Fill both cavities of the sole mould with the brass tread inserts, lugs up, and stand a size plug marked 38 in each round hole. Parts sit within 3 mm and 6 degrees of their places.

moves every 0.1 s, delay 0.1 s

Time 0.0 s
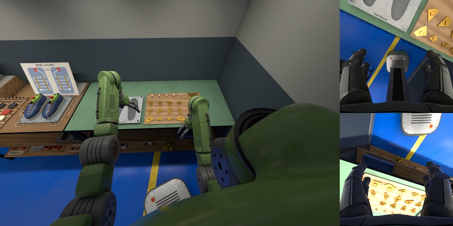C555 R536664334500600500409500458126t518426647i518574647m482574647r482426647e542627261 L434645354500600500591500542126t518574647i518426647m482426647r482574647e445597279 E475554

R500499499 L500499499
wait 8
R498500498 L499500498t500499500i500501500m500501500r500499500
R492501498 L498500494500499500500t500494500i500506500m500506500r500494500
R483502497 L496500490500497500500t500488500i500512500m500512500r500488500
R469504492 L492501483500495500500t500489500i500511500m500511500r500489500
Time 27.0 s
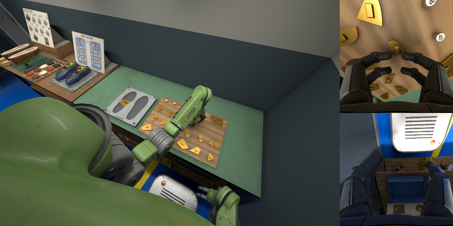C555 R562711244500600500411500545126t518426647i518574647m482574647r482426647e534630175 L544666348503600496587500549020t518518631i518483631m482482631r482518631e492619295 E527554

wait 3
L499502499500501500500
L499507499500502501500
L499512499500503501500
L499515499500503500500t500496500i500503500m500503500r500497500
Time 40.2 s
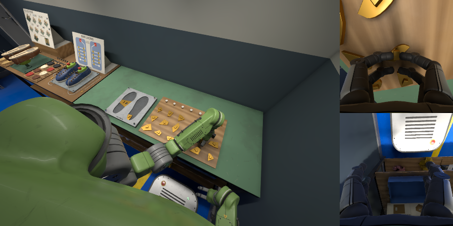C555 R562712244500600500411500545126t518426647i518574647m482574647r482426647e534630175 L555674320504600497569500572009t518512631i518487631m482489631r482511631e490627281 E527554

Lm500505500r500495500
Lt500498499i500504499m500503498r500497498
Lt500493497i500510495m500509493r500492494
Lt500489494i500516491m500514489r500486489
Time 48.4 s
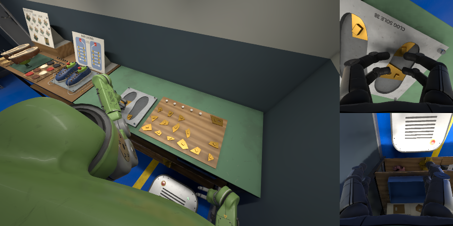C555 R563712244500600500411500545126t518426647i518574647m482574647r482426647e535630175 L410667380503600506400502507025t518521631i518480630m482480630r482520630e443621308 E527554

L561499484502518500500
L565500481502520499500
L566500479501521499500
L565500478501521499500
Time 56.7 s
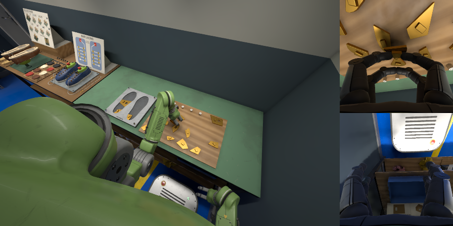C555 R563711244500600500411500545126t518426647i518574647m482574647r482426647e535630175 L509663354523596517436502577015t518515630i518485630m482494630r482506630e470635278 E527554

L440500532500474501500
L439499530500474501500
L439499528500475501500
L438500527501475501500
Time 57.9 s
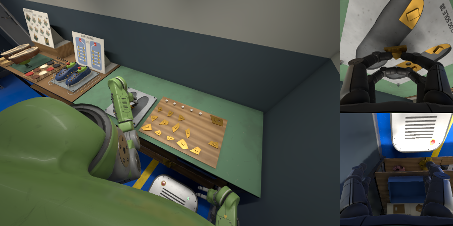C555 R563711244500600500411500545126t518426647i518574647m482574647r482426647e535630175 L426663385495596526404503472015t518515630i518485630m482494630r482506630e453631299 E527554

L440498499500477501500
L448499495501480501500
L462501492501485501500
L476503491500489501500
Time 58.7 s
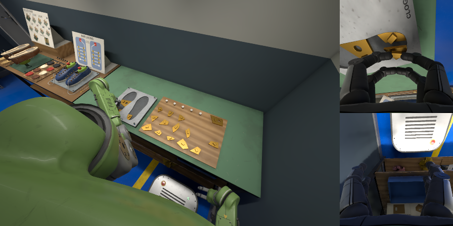C555 R563711244500600500411500545126t518426647i518574647m482574647r482426647e535630175 L396666383485596522422502437015t518515630i518485630m482494630r482506630e442627304 E527554

hold
hold
L501499499
hold
L502499498
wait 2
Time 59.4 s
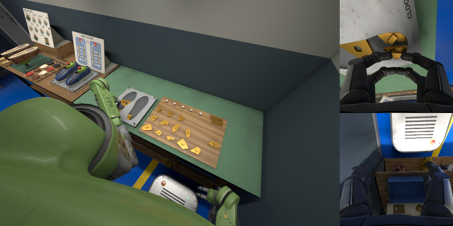C555 R563711244500600500411500545126t518426647i518574647m482574647r482426647e535630175 L397667383484596522422502437015t518515630i518485630m482494630r482506630e442628304 E527554

hold
hold
hold
L501498499
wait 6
L500503500500501500500
L500507500499501499500
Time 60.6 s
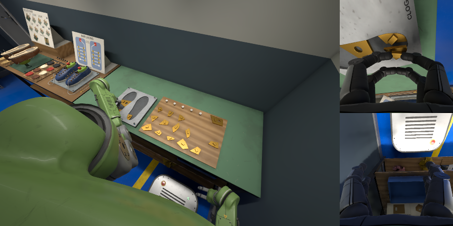C555 R563711244500600500411500545126t518426647i518574647m482574647r482426647e535630175 L397667383484596522422502438015t518515630i518485630m482494630r482506630e442628304 E527554

L500509499
L500507499
L501505497
L500503496
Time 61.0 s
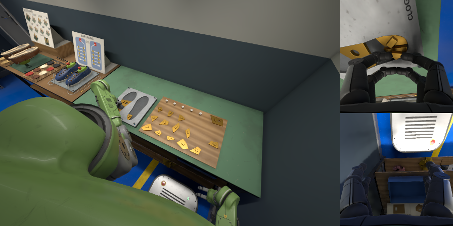C555 R563711244500600500411500545126t518426647i518574647m482574647r482426647e535630175 L397670383485597521421502438015t518515630i518485630m482494630r482506630e442628304 E527554

L500502497
L501501498
L501500499
L501500499
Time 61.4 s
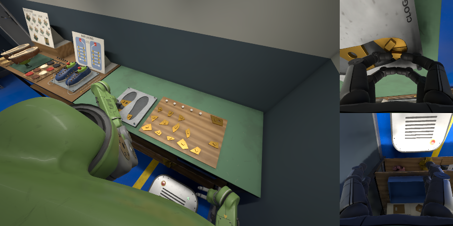C555 R563711244500600500411500545126t518426647i518574647m482574647r482426647e535630175 L396672382485597521421502438015t518515630i518485630m482494630r482506630e442629303 E527554

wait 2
Lt500494497i500510495m500508495r500491495
Lt500500501i500501500m500501500r500499500
Lt500501500i500499500m500499500r500501500
Lt500502500i500499500m500498500r500502500
Lt500502499i500498499m500498499r500502499
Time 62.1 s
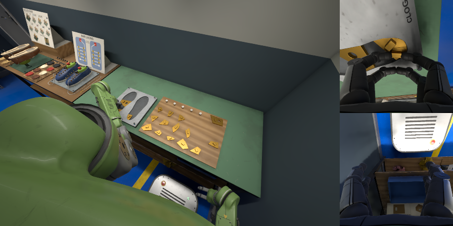C555 R563711244500600500411500545126t518426647i518574647m482574647r482426647e535630175 L396672382485597521421502438018t518516631i518483631m482493631r482507631e442629304 E527554

Lt500503500i500498500m500497500r500503500
Lt500507500i500493500m500489500r500511500
Lt500507501i500492500m500489500r500511500
Lt500506501i500492500m500491500
Li500497500
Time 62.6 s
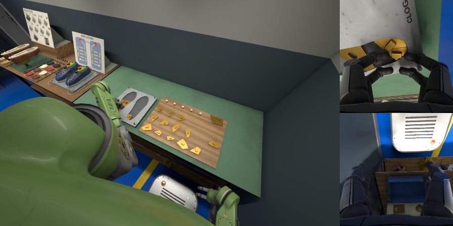C555 R563711244500600500411500545126t518426647i518574647m482574647r482426647e535630175 L396672382486597521421502438029t518523630i518478630m482484630r482516630e442629303 E527554

L500498499i500502500
L500494499t500500501i500504500
L501487499t500498500i500504500
L501481499t500496500i500504500
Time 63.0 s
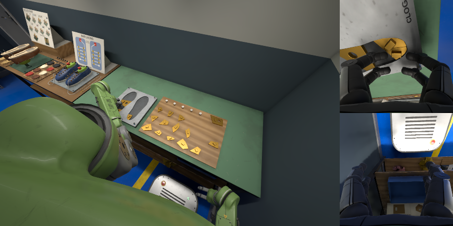C555 R563711244500600500411500545126t518426647i518574647m482574647r482426647e535630175 L396671382485597521421502438033t518526631i518476630m482480630r482520630e442628303 E527554

L501480500t500496499
L500484500t500497500
L500490500
hold
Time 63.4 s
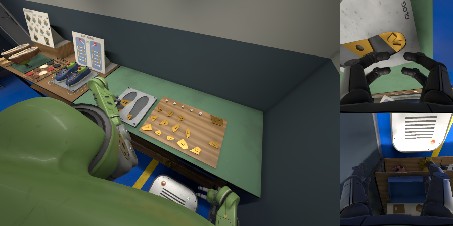C555 R563711244500600500411500545126t518426647i518574647m482574647r482426647e535630175 L396664382485597522421502438025t518521630i518480630m482480630r482520630e442626305 E527554

L501499499
hold
hold
B499502500
B498509500
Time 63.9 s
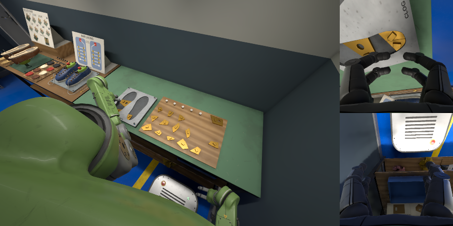C555 R563711244500600500411500545126t518426647i518574647m482574647r482426647e535630175 L396663382485597521421502438024t518520631i518480630m482480630r482520630e441626305 E527554

B495519501
B493529501
B490538501
B488546501
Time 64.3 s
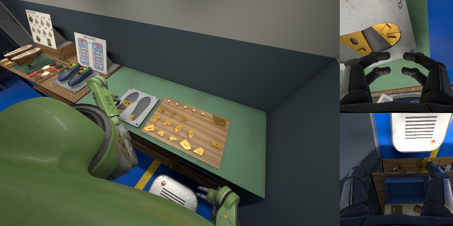C555 R561712245499600500411499545126t518426647i518574647m482574647r482426647e533630176 L395662382485596521421501438024t518520631i518480630m482480630r482520630e439626305 E527554

B487552502
B486555502
B485557502
B485558502
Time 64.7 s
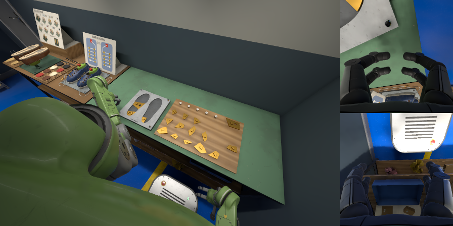C555 R563711244500600500411500545126t518426647i518574647m482574647r482426647e535630175 L396663382485597521421502438024t518520631i518480630m482480630r482520630e441626305 E527554

B486557502
B487553502
B488548501
B489541501
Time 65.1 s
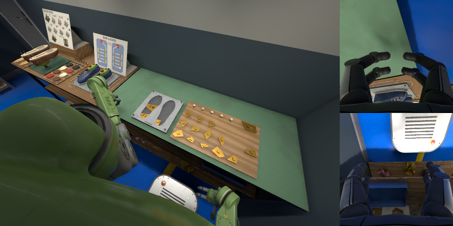C555 R563711244500600500411500545126t518426647i518574647m482574647r482426647e536630175 L397663382486597521421502438024t518520631i518480630m482480630r482520630e442626305 E527554

B491534501
B494524501
B497514500
hold
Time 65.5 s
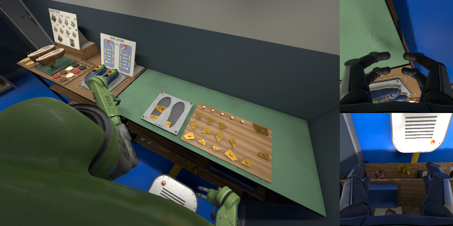C555 R564711244500600500411500545126t518426647i518574647m482574647r482426647e536630175 L398663382486597521421502438024t518520631i518480630m482480630r482520630e443626305 E527554

hold
hold
hold
hold
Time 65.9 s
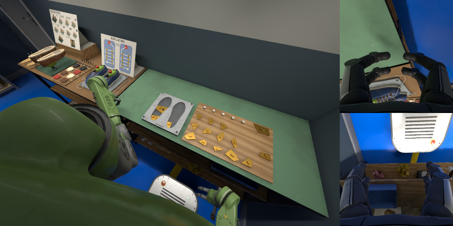C555 R563711244500600500411500545126t518426647i518574647m482574647r482426647e534630175 L397663382485597521421502438024t518520631i518480630m482480630r482520630e442626305 E527554

hold
hold
hold
hold
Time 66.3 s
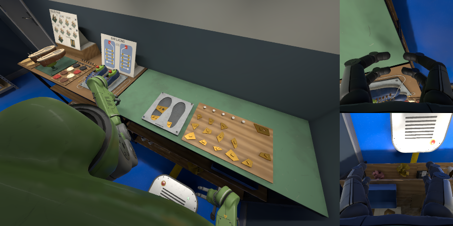C555 R563711244500600500411500545126t518426647i518574647m482574647r482426647e535630175 L396663382485597521421502438024t518520631i518480630m482480630r482520630e442626305 E527554

L507499498500501500500t500497500i500502500m500502500r500498500
L514499496500503500500t500497499i500504499m500504499r500496499
L526499492499506500500t500499500i500502500m500502500r500498500
L538499489499508499500t500498499i500504499m500504499r500496499
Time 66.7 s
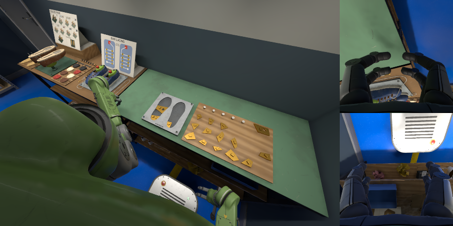C555 R563711244500600500411500545126t518426647i518574647m482574647r482426647e535630175 L399663382486597522420502440021t518518630i518482630m482482630r482518630e443627304 E527554

L551499486499510499500t500494497i500509496m500509496r500491496
L559500483498512499500t500500501i500499501m500499501r500501501
L564500482497513499500
L565500483497513499500t500503502
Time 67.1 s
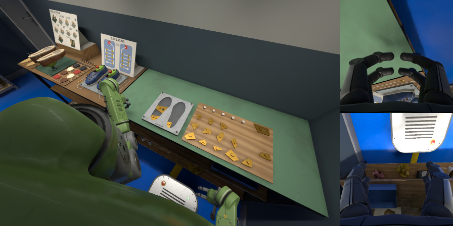C555 R563711244500600500411500545126t518426647i518574647m482574647r482426647e535630175 L420663376490597522412501452011t518514629i518488628m482487628r482512628e452631296 E527554

L565500483498514499500m500498501
L565501482498514498500
L564501482497513498500
L564500482497513499500
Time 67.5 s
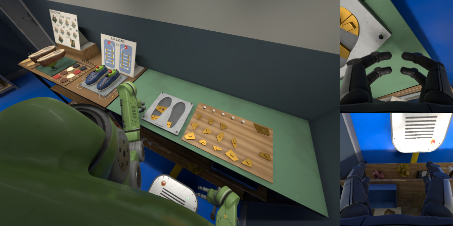C555 R563711244500600500411500545126t518426647i518574647m482574647r482426647e535630175 L448663369495598521404501470019t518517631i518483631m482483631r482517631e461634287 E527554

L565500482497514499500
L565500482498514499500
L565501482498513499500
L565500482497513499500
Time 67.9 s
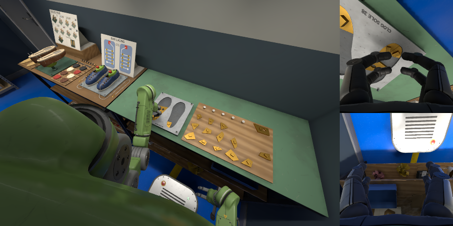C555 R563711244500600500411500545126t518426647i518574647m482574647r482426647e535630175 L476663361498598518401500490019t518517631i518483631m482483631r482517631e467635281 E527554

L564500482497514499500
L565500482498514499500
L565500482498513499500
L565500481497513499500
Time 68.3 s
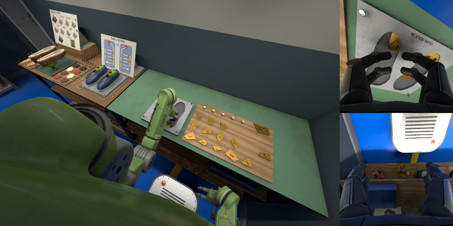C555 R563711244500600500411500545126t518426647i518574647m482574647r482426647e535630175 L504663354501599515400500510019t518517631i518483631m482483631r482517631e473634281 E527554

L564500481497514500500
L564500481498514500500
L564499481498513499500
L565499481498513499500
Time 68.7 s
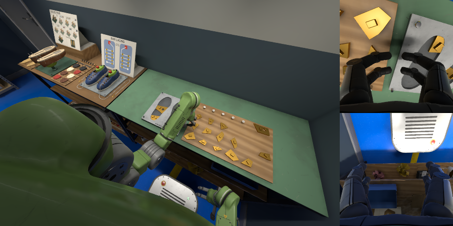C555 R562711244500600500411500545126t518426647i518574647m482574647r482426647e535630175 L531664346502599511404499529019t518517631i518483631m482483631r482517631e483632286 E527554

L565499481498514500500
L564499481498514500500
L564499481498513500500
L562499481499513499500
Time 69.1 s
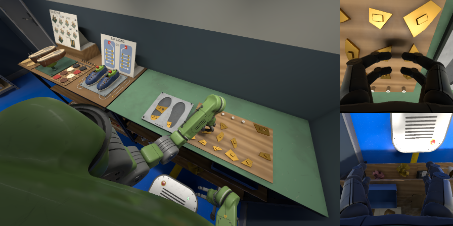C555 R562711244500600500411500545126t518426647i518574647m482574647r482426647e534630175 L559664338503600507412499548019t518517631i518483631m482483631r482517631e499627290 E527554

L554499483499512499500
L544500486499509499500
L531502490499506499500
L518504494500504499500
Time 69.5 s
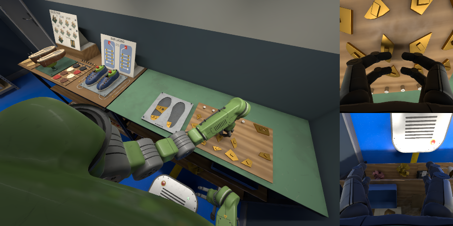C555 R562712244500600500411500545126t518426647i518574647m482574647r482426647e534630175 L583664331502600504422499562019t518517631i518483631m482483631r482517631e515619292 E527554

L507503497
hold
hold
hold
